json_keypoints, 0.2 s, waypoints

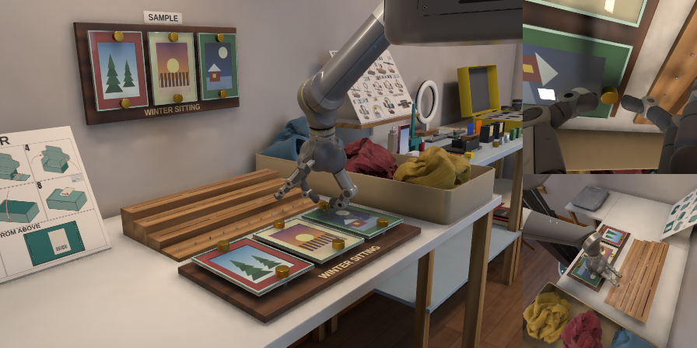R 420 -305 51, 5 -21 -98, 99 -12 8, 30, tips 0 -27 158, 30 118 163, 0 25 160, -30 120 161. Camera 16 666 401, 50 -83 -25, -86 -51 -3
{"arm": {"points": [413.7, -280.2, 167.8, 395.4, -302.2, 48.6, 444.4, -308.3, 52.5], "thumb": [0.0, -27.4, 157.6], "index": [30.3, 118.1, 162.8], "middle": [0.0, 25.4, 159.9], "ring": [-30.3, 120.0, 161.0]}}

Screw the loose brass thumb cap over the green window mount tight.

{"arm": {"points": [413.6, -280.3, 167.8, 395.3, -302.3, 48.7, 444.3, -308.4, 52.5], "thumb": [0.0, -28.2, 157.6], "index": [30.3, 123.3, 158.5], "middle": [0.0, 25.6, 159.8], "ring": [-30.3, 124.0, 157.0]}}
